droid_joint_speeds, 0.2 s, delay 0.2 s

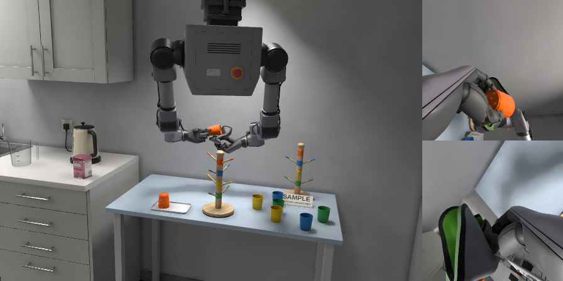R joints 17 5 68 83 -77 77, 525 -67 1113, 11 91 40, 23 37 -90, 4, tips 15 38 123, 21 58 126, 5 57 125, -12 43 56, -28 40 51. L joints 24 -4 59 87 -71 17, 541 -31 1159, -30 -93 21, -87 36 33, 42, tips 15 -17 124, 23 -74 125, 5 -75 125, -12 -43 56, -28 -40 50. Torso joints 746. Base. Camera -1498 201 1568, 97 -11 -22, -11 -99 3

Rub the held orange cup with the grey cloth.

[-0.28, -0.04, 0.62, -0.05, -0.13, 1.91, 1.00, 0.000, 0.000, 0.000, 0.000, 0.000, 0.000, 0.000, -0.005, 0.001, 0.000, 0.000, 0.000, 0.000, 0.000, 0.000, 0.12, 0.04, -0.38, 0.44, -0.04, -0.87, 0.71, 0.000, 0.000, 0.000, 0.000, 0.000, 0.000, 0.000, 0.000, 0.000, 0.000, 0.000, 0.000, 0.000, 0.000, 0.000, 0.000, 0.000, 0.000, 0.00]
